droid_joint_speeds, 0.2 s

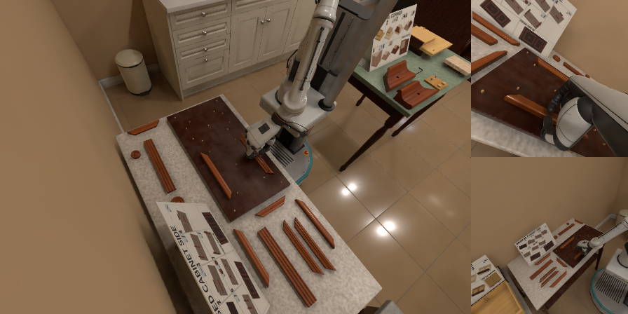R joints -32 -5 146 -79 31 100, 453 151 29, 3 1 -100, 97 -23 2, 1, tips 24 48 156, 26 77 157, 9 64 89, -14 61 80, -31 59 73. Torso joints 455. Base. Camera 907 449 873, -38 -35 -86, -76 64 7

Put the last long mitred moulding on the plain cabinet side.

[0.00, 0.00, 0.00, 0.00, 0.00, 0.00, 0.96, 0.000, -0.013, 0.000, -0.002, 0.011, -0.001, 0.000, 0.000, 0.000, 0.000, 0.000, 0.000, 0.000, 0.000, 0.000, 0.000, 0.000, 0.000, 0.00]
